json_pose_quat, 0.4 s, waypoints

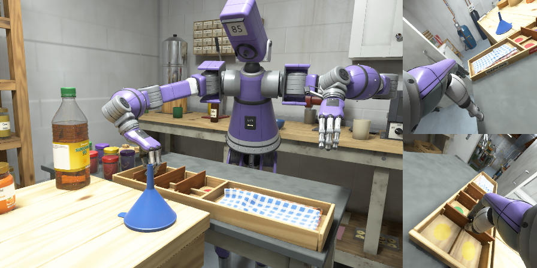R 593 -242 49, -1 6 -100, 15 99 5, 0, tips 14 39 124, 21 55 125, 5 53 126, -13 52 121. L 492 268 163, 9 -1 -100, -99 11 -9, 96, tips 15 12 123, 21 -106 124, 4 -106 125, -12 -107 121. Base. Camera 1385 151 333, -94 -27 -18, -28 96 3
{"right": {"position": [0.593, -0.242, 0.049], "rotation": [0.008, -0.073, -0.997, -0.027], "gripper": 0.000, "thumb": [0.014, 0.039, 0.124], "index": [0.021, 0.055, 0.125], "middle": [0.005, 0.053, 0.126], "ring": [-0.013, 0.052, 0.121]}, "left": {"position": [0.492, 0.268, 0.163], "rotation": [0.031, -0.665, 0.745, -0.031], "gripper": 0.096, "thumb": [0.015, 0.012, 0.123], "index": [0.021, -0.106, 0.124], "middle": [0.004, -0.106, 0.125], "ring": [-0.012, -0.107, 0.121]}, "base": [0.000, 0.000, 0.000]}

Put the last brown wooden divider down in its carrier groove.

{"right": {"position": [0.593, -0.243, 0.049], "rotation": [0.009, -0.073, -0.997, -0.027], "gripper": 0.004, "thumb": [0.014, 0.037, 0.125], "index": [0.021, 0.058, 0.126], "middle": [0.005, 0.056, 0.126], "ring": [-0.013, 0.055, 0.121]}, "left": {"position": [0.492, 0.268, 0.162], "middle": [0.004, -0.107, 0.125]}}
